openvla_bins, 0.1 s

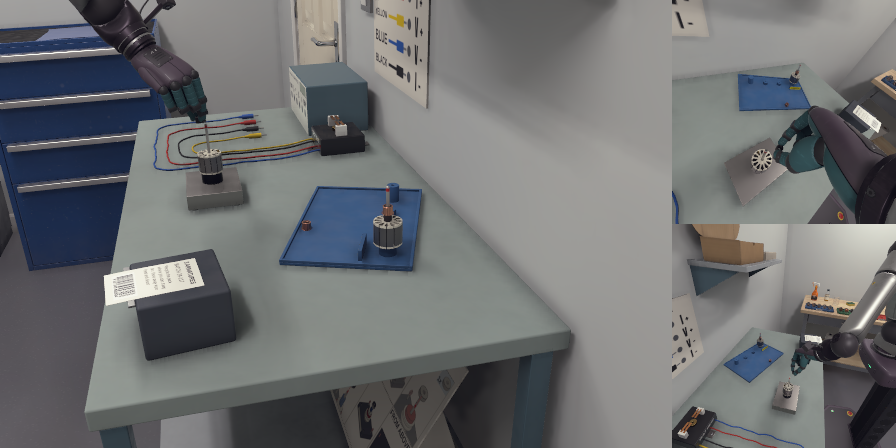R -248 -195 1157, 25 76 60, 74 25 -63, 0, tips 15 36 125, 16 59 125, 7 44 69, -10 41 61, -21 40 55. Base. Camera 469, -4 -91 -42

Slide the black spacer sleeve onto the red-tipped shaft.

128 128 128 128 128 128 0 128 128 128 128 128 128 128 128 128 128 128 128 128 128 128 128 128 128
